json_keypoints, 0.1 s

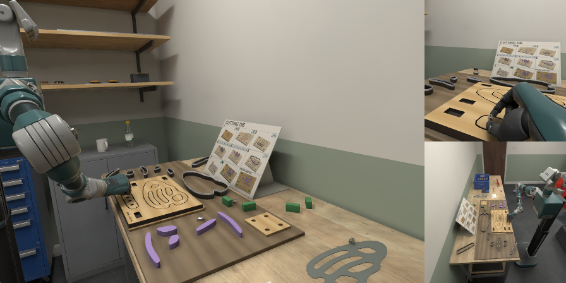R 337 -96 52, 33 64 -70, 91 -1 42, 0, tips 16 36 124, 16 59 126, 7 44 66, -10 42 58, -22 41 53. Base. Camera 194 -1117 416, 46 86 -19, 87 -48 -5
{"arm": {"points": [297.8, -172.7, 135.7, 328.0, -96.4, 47.6, 346.2, -96.6, 55.9], "thumb": [15.5, 36.3, 124.0], "index": [15.7, 58.8, 125.6], "middle": [6.9, 43.9, 65.7], "ring": [-10.0, 41.7, 58.3], "little": [-21.7, 41.1, 52.8]}, "base": [0.0, 0.0, 0.000]}

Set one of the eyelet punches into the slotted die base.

{"arm": {"points": [300.3, -173.0, 136.6, 327.3, -96.8, 47.3, 346.2, -97.0, 55.2], "thumb": [15.5, 40.3, 123.0], "index": [16.7, 51.8, 123.6], "middle": [6.8, 44.4, 65.4], "little": [-21.2, 41.0, 52.4]}, "base": [0.0, 0.1, 0.000]}
